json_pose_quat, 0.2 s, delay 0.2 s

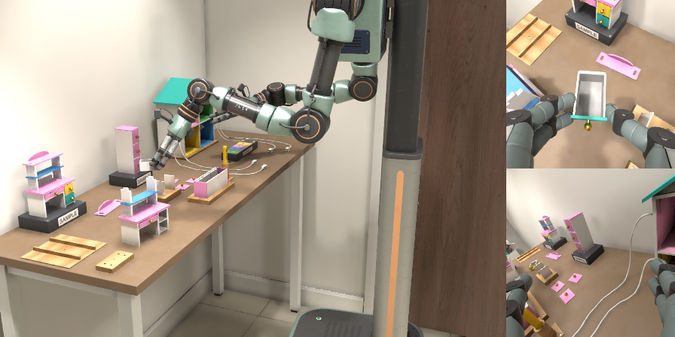R 527 -170 177, 73 64 -26, 58 -77 -28, 126, tips 0 -75 146, 12 74 147, -12 74 147. L 552 318 162, 50 28 -82, 41 -91 -6, 29, tips 0 22 146, 12 -24 147, -12 -26 146. Base. Camera -157 1837 682, 26 -91 -31, -96 -27 -1
{"right": {"position": [0.527, -0.170, 0.177], "rotation": [0.296, -0.776, -0.168, -0.532], "gripper": 0.126, "thumb": [0.000, -0.075, 0.146], "index": [0.012, 0.074, 0.147], "middle": [-0.012, 0.074, 0.147]}, "left": {"position": [0.552, 0.318, 0.162], "rotation": [0.090, -0.934, -0.191, -0.288], "gripper": 0.029, "thumb": [0.000, 0.022, 0.146], "index": [0.012, -0.024, 0.147], "middle": [-0.012, -0.026, 0.146]}, "base": [0.000, 0.000, 0.000]}

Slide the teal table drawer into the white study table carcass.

{"right": {"position": [0.528, -0.170, 0.176], "rotation": [0.297, -0.776, -0.167, -0.531]}, "left": {"position": [0.463, 0.369, 0.161], "rotation": [0.115, -0.951, -0.116, -0.263], "gripper": 0.014, "thumb": [0.000, 0.013, 0.143], "index": [0.012, -0.015, 0.145], "middle": [-0.012, -0.019, 0.144]}}
